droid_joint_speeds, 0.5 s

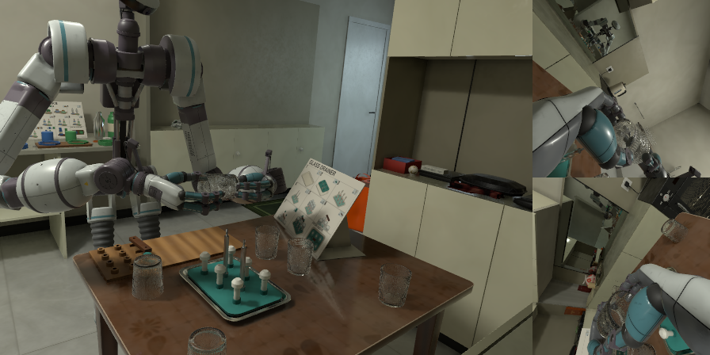R joints 32 35 -43 119 44 -28 103, 574 89 281, -1 100 0, 93 1 -38, 74, tips 21 8 153, 34 102 155, 9 103 154. L joints 8 14 11 112 97 -57 24, 568 167 278, 3 -100 8, -100 -3 2, 62, tips 21 -17 153, 34 -99 155, 9 -100 154. Torso joints 537. Base. Camera 1494 -330 572, -81 53 -24, 53 85 7

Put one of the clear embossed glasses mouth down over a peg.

[0.00, 0.00, 0.00, 0.00, 0.00, 0.00, 0.00, 0.17, 0.000, -0.027, 0.000, -0.002, 0.030, 0.000, 0.000, 0.031, 0.000, 0.00, 0.00, 0.00, 0.00, 0.01, 0.00, -0.01, 0.60, 0.000, 0.000, 0.000, 0.000, 0.000, 0.000, 0.000, 0.000, 0.000, 0.000, 0.000, 0.000, 0.000]
